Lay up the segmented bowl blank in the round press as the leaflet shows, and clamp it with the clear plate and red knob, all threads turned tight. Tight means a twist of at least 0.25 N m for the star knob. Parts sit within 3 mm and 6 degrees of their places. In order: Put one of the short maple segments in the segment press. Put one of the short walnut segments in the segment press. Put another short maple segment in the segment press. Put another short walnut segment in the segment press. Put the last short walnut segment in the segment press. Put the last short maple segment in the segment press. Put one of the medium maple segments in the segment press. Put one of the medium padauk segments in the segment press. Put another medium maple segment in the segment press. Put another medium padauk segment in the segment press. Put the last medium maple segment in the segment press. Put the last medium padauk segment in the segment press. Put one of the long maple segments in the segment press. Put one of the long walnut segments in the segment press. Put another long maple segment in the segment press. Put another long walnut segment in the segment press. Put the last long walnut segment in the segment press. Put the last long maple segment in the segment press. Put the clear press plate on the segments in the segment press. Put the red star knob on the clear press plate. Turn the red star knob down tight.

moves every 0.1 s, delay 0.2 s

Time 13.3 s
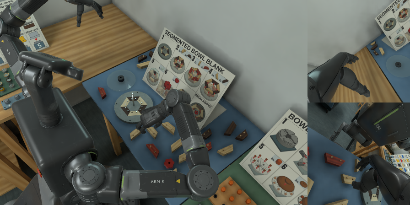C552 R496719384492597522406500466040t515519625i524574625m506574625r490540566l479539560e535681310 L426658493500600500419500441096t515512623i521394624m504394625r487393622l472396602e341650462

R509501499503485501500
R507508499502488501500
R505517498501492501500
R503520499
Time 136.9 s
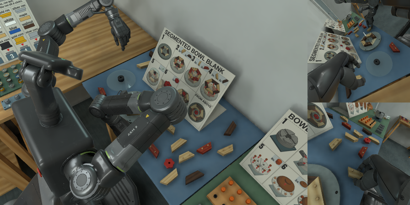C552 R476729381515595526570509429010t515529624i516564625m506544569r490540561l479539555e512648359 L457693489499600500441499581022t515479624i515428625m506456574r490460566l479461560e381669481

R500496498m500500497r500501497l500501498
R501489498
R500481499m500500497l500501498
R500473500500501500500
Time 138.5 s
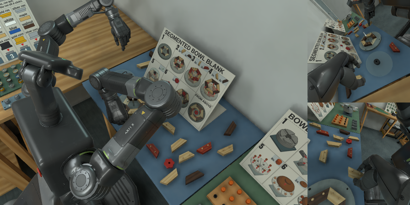C552 R472713389526595515526508404011t515528624i515564625m506545562r490543556l478542551e507644361 L458693489499600500441499581022t515479624i515428625m506456574r490460566l479461560e381669481

R496495509501517500500
R495495508500517500500
R495495507500516500500
R495495507500516500500
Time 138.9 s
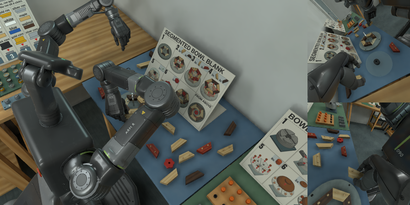C552 R470711393529595508502508400011t515528624i515564625m506545562r490543556l478542551e507647364 L457693489499600500441499581022t515479624i515428625m506456574r490460566l479461560e381669481

R495495508500517500500
R495495508500517500500
R496494508501517500500
R496494508501516500500e502510503 Le500499500
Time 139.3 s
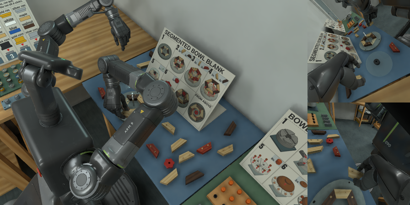C552 R468709397530595499475507404011t515528624i515564625m506545562r490543556l478542551e506648366 L457693489499600500441499581022t515479624i515428625m506456574r490460566l479461560e381669481

R496494508500516500500
R496495508500517501500
R496495508500517500500
R495495508500517500500
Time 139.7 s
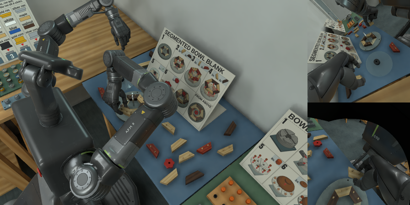C552 R466707400529595493455507411011t515528624i515564625m506545562r490543556l478542551e506651367 L457693489499600500441499581022t515479624i515428625m506456574r490460566l479461560e381669481

R494495508500516500500
R494495508501516500500e502510502
R495495508501517500500
R497495509500517500500
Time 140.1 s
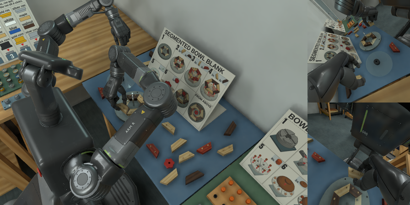C552 R464705404526595485432507427011t515528624i515564625m506545562r490543556l478542551e506652367 L457693489499600500441499581022t515479624i515428625m506456574r490460566l479461560e381669481

R498494510500517500500
R497494511500516501500
R498494511501516501500
R498494511501517500500
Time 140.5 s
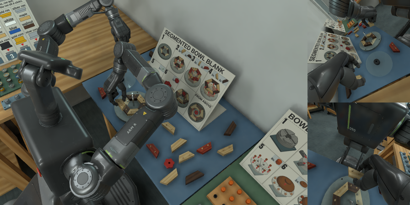C552 R462703408522595479416507446011t515528624i515564625m506545562r490543556l478542551e507654368 L457693489499600500441499581022t515479624i515428625m506456574r490460566l479461560e381668481

R499493512500517500500e501506501
R499492512500517500500
R498493512500517500500
R498493512501516500500
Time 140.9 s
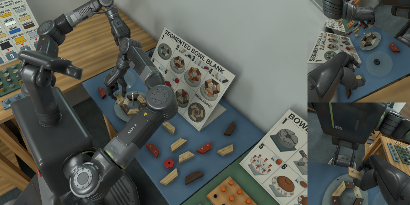C552 R461701414515595475406506467011t515528624i515564625m506545562r490543556l478542551e507655367 L457693489499600500441499581022t515479624i515428625m506456574r490460566l479461560e381668481

R498493512501516500500
R498493511500517500500
R499493511500517500500
R499493511501517500500
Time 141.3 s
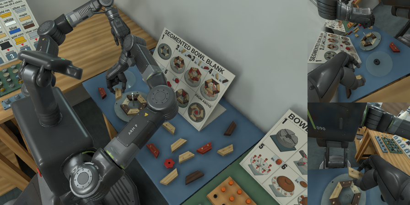C552 R460698420509596472401507491011t515528624i515564625m506545562r490543556l478542551e508655367 L457693489499600500441499581022t515479624i515428625m506456574r490460566l479461560e381668481

R499493510501517500500e503503499
R499493510500516500500
R499494511500516501500
R499494511501517500500
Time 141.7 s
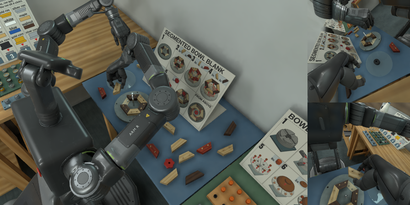C552 R460696425502596470402507516011t515528624i515564625m506545562r490543556l478542551e509655366 L457693489499600500441499581022t515479624i515428625m506456574r490460566l479461560e380668481

R500502510501516500500
R502516507500513500500
R504531503500508500500
R506538500501504500500
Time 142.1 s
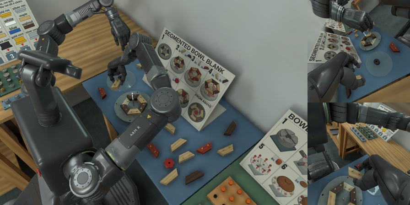C552 R459696430495596471408506538011t515528624i515564625m506545562r490543556l478542551e510655364 L457693489499600500441499581022t515479624i515428625m506456574r490460566l479461560e380668481

R506538497e508529499
R507533495
R506525494
R506520495
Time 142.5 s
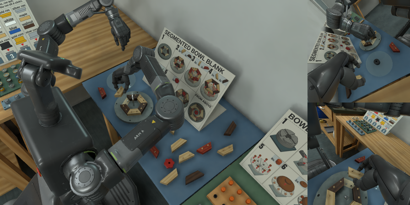C552 R462711430493596471410506543011t515528624i515564625m506545562r490543556l478542551e514664363 L458693489499600500441499581022t515479624i515428625m506456574r490460566l479461560e380668481

R504515496
R503509497
R502504498
R501501498
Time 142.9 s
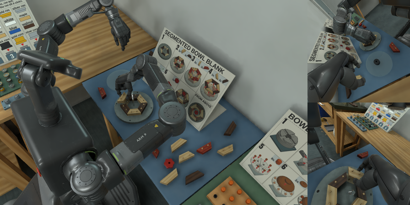C552 R464720429493596472410506543011t515528624i515564625m506545562r490543556l478542551e516670361 L457693489499600500441499581022t515479624i515428625m506456574r490460566l479461560e380668481

hold
hold
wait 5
R501499498499499500500
R502501498499499501500
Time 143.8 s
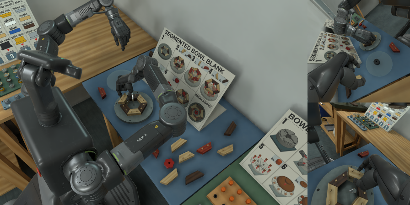C552 R464720428493596472410506543011t515528624i515564625m506545562r490543556l478542551e516671361 L457693489499600500441499581022t515479624i515428625m506456574r490460566l479461560e380668481

R502502498499498501500
R503503498499498501500
R502502499
R501501499500499501500
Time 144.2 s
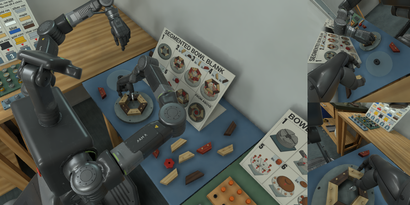C552 R465721428493595470409506541011t515528624i515564625m506545562r490543556l478542551e516672361 L457693489499600500441499581022t515479624i515428625m506456574r490460566l479461560e380668481

hold
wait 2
R500500498
R501501497500500499500
R501502497
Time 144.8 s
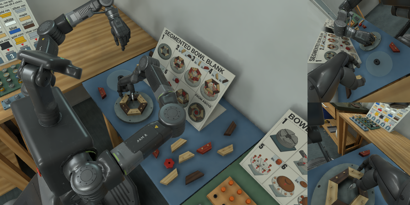C552 R466722428492595470409505540011t515528624i515564625m506545562r490543556l478542551e516673362 L457693489499600500441499581022t515479624i515428625m506456574r490460566l479461560e380668481

R500502498
R500502498
R500502498
R500502499
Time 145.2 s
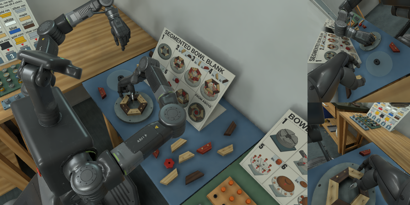C552 R466723428493595470409506540011t515528624i515564625m506545562r490543556l478542551e516674362 L457693489499600500441499581022t515479624i515428625m506456574r490460566l479461560e380668481

R500502499
R500501499
R500501499
R500501499e500497501
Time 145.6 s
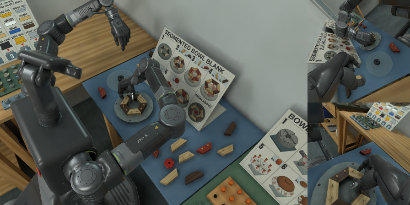C552 R466724428493595470409506540011t515528624i515564625m506545562r490543556l478542551e516675362 L457693489499600500441499581022t515479624i515428625m506456574r490460566l479461560e380668481

hold
hold
hold
hold
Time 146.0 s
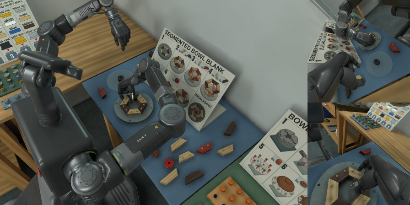C552 R466725428492595470409505540011t515528624i515564625m506545562r490543556l478542551e516674362 L457693489499600500441499581022t515479624i515428625m506456574r490460566l479461560e381669481

Rt500508498i501493498
Rt500501500i500500501
Rt500499500i500501500
Rt500498500i500501500
Rt500498500i500501499
Rt500497500i500502500
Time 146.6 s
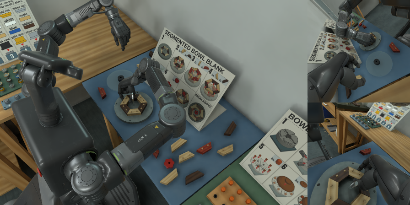C552 R466725428492595470409506540013t515527624i515566626m506545562r490543556l478542551e516674362 L457693489499600500441499581022t515479624i515428625m506456574r490460566l479461560e381669481

Rt500497500i500504500
hold
Ri500503500
Ri500502500
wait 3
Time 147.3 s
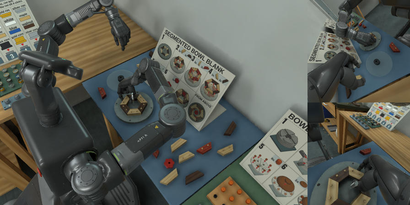C552 R466725428492595470409506540019t515523624i515570625m506545562r490543556l478542551e516674362 L457693489499600500441499581022t515479624i515428625m506456574r490460566l479461560e381669481

R500493499t500499500i500503500m500499505r500498504l501498503
R500486499t500498500m500499506r500499503l500499503
R498478499m500500507r500498506l500499504
R496472499i500500501m500500506l500499502
R494465501i500499500m500500505r500500504l501498504
R492460502i500499500r500500502l501499504e492477505
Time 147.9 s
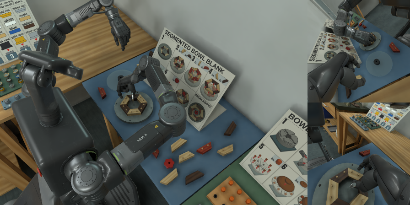C552 R466722428493595470409506540021t515522624i515573625m506544568r490542559l478541554e516672362 L457693489499600500441499581022t515479624i515428625m506456574r490460566l479461560e381669481

R492456502500499500500m500500502r500500502l501499503
R496458499501497500500r500500502l500500502
R506471492501492500500r500500502
R517486485500487500500r500499501
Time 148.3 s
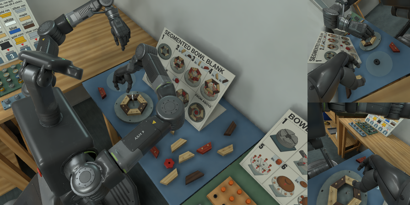C552 R464707429493595470408506540021t515521624i515572625m507544573r490541564l479539558e514663363 L457693489499600500441499581022t515479624i515428625m506456574r490460566l479461560e380668481

R524498481500484500500r500499501e503501497
R526502481500483500500
R526503481500483500500
R525503480500484501500
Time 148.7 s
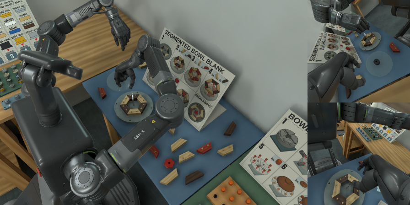C552 R469697425498595470403505524021t515521624i515572625m507544574r490540566l478539560e514661362 L458693489499600500441499581022t515479624i515428625m506456574r490460566l479461560e381668481

R524503480501484501500
R524503480500484500500e504502495
R524504480500484500500
R524504480500483500500
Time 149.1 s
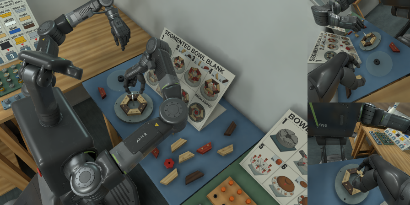C552 R480699417504596471400504501021t515521624i515572625m507544574r490540566l478539560e517663360 L457693489499600500441499581022t515479624i515428625m506456574r490460566l479461560e381668481

R524504480500483500500e504499494
R525503481500484500500e503491493
R525502481500484500500e503489492
R524503480500484500500e503488492
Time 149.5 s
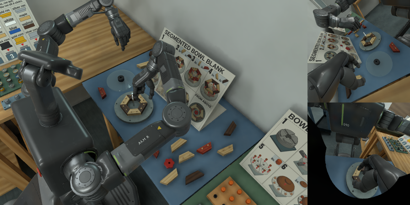C552 R491701409510596473403504476021t515521624i515572625m507544574r490540566l478539560e519664356 L457693489499600500441499581022t515479624i515428625m506456574r490460566l479461560e380668481

R525503480500484500500e502485491
R526502481500484501500e500481491
R525502481500483501500e499480491
R525504480500484500500e500482490
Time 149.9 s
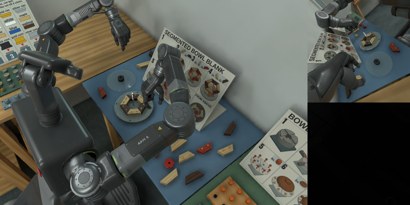C552 R502703402516596476411504455021t515521624i515572625m507544574r490540566l478539560e521658352 L457693489499600500441499581022t515479624i515428625m506456574r490460566l479461560e380668481

R523509481500485500500e503492490
R520515482500486500500
R514523488500491500500e506510495
R507526494500496500500
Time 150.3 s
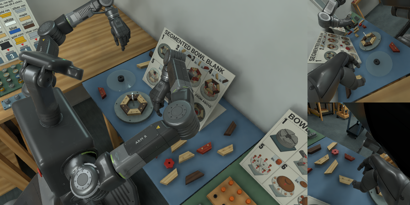C552 R513705395520596481424503435021t515521624i515572625m507544574r490540566l478539560e521652347 L457693489499600500441499581022t515479624i515428625m506456574r490460566l479461560e381669481

R502526497500498500500
R500522499
R500515500e499506504
R500510499
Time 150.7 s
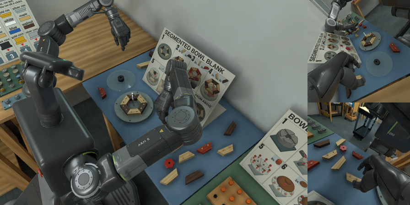C552 R517714392521596482430502429021t515521624i515572625m507544574r490540566l478539560e524657346 L457692489499600500441499581022t515479624i515428625m506456574r490460566l479461560e381669481

R500504498
hold
R500499499
hold
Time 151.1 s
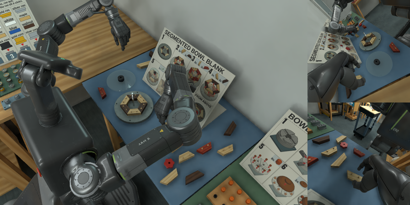C552 R517721392521596483430502429021t515521624i515572625m507544574r490540566l478539560e524659347 L457692489499600500441499581022t515479624i515428625m506456574r490460566l479461560e380668481

hold
R499502499
R499506500
R499511499
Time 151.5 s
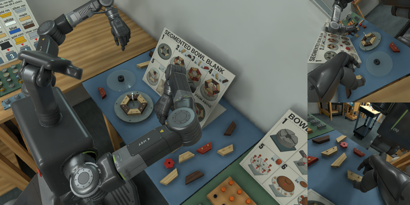C552 R517721392521596483430502429021t515521624i515572625m507544574r490540566l478539560e524659347 L457693489499600500441499581022t515479624i515428625m506456574r490460566l479461560e380668481

R499514499
R499514498
R499511498
R499507498
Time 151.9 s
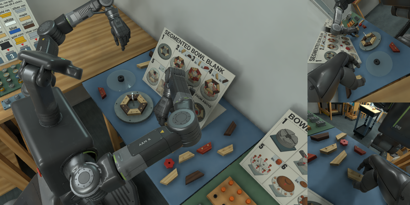C552 R517726392521596483430502429021t515521624i515572625m507544574r490540566l478539560e524661347 L457693489499600500441499581022t515479624i515428625m506456574r490460566l479461560e380668481

R499505499
hold
hold
hold
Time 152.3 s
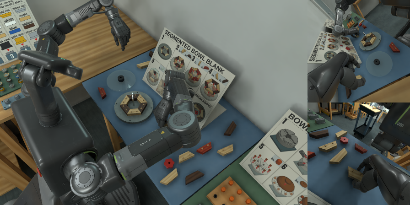C552 R516729392521596483430502429021t515521624i515572625m507544574r490540566l478539560e525664348 L457693489499600500441499581022t515479624i515428625m506456574r490460566l479461560e380668481

R500498499t501504500i500495500
R500497499
Rt500504500i500495500
Rt500503500i500495500
Rt500503500i500495500
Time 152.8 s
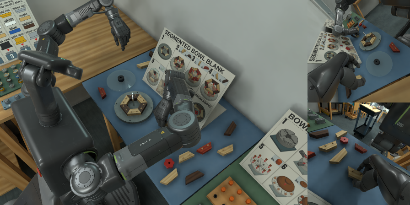C552 R516729392521596483430502429017t515524624i515569625m507544574r490540566l478539560e524664348 L457693489499600500441499581022t515479624i515428625m506456574r490460566l479461560e380668481

Rt500503500i500495500
Rt500501500i500497499
Rt500507498i501492497m500500499r500500498l501500499
Rt501513497i502487496m500500497r500500497l501500497
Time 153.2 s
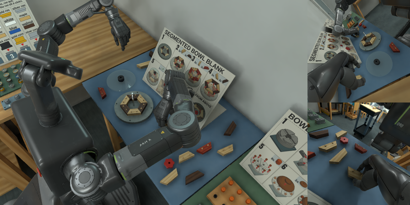C552 R516729392521596483430502429013t515526624i515565626m507544574r490540566l478539560e524664348 L457693489499600500441499581022t515479624i515428625m506456574r490460566l479461560e380668481

Rt501516496i502486496r500500497
Ri502486496m500500497r500500497l501500497
Ri502485496m500500497r500500497l501500497
Rm500500497r500500497
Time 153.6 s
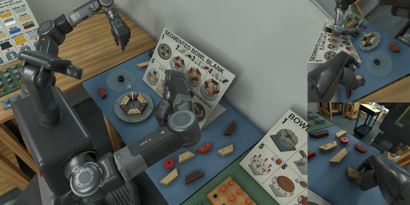C552 R516729392521596483430502429011t515528624i515563625m507544571r490540563l479539557e524664348 L457693489499600500441499581022t515479624i515428625m506456574r490460566l479461560e380668481

R500498498m500500497r500500497l500500498
R500493498
R500485499500501500500m500500497r500501497l500501498e498491501
R499477499
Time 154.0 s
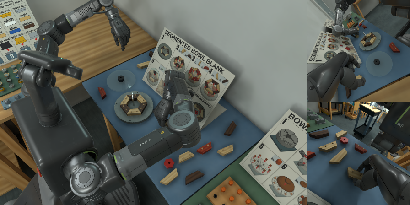C552 R516729392521596483430502429011t515527624i515563626m507544568r490540560l479539554e525664348 L457693489499600500441499581022t515479624i515428625m506456574r490460566l479461560e380668481

R496473499500501500500m500500497
R483473501500505500500m500500497r499501499l500501499
R470478504500509500500e494486504
R461483507500511500500 Le501502500
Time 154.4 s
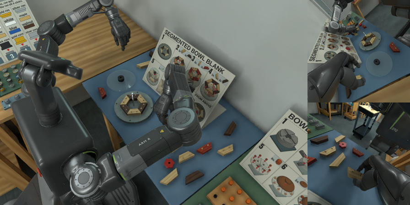C552 R515719392521596482429503430011t515527624i515563626m507544564r490540557l479540552e524659347 L457693489499600500441499581022t515479624i515428625m506456574r490460566l479461560e380668481

R459489508500512500500m500501500r500502499l500501499
R458492508500512500500
R458489508500513500500e493492507
R457489507501513501500
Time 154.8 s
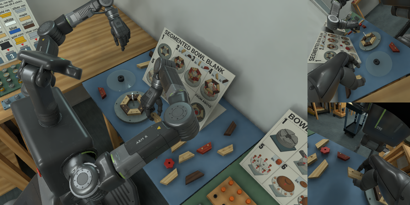C552 R501714395519596479420503440011t515527624i515563626m507544563r490542557l478541551e522655349 L457693489499600500441499581022t515479624i515428625m506456574r490460566l479461560e380669481

R456489508501513501500
R457490510500513501500e493501512
R459492514500513500500e493505513
R463496521501513500500e492513518
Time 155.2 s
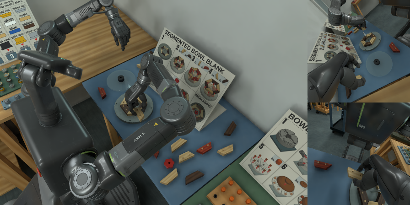C552 R481709399514596476409503458011t515527624i515563626m507545563r490543556l478542551e519652352 L457693489499600500441499581022t515479624i515428625m506456574r490460566l479461560e381669481

R467499528501513500500
R474502532500512501500e486520525
R480504533501511501500e487526524
R486508528501510500500e488526520
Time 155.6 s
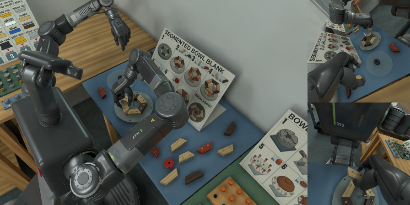C552 R466708409510596474403503476011t515527624i515563626m507545563r490543556l478542551e515655359 L458693489499600500441499581022t515479624i515428625m506456574r490460566l479461560e381669481

R491511522501508500500
R497513513
R503515504e499516505
R505512500
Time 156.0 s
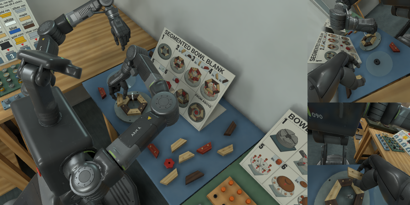C552 R460712421506596473401503489011t515527624i515563626m507545563r490543556l478542551e510664367 L457693489499600500441499581022t515479624i515428625m506456574r490460566l479461560e381668481

R504507499e501512501
hold
hold
hold
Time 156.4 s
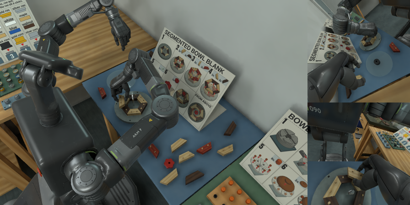C552 R461716421506596473401503489011t515527624i515563626m507545563r490543556l478542551e510670368 L458693489499600500441499581022t515479624i515428625m506456574r490460566l479461560e381669481

hold
hold
R500500498499501500500
R500501498499501501500
R501502498499501502500
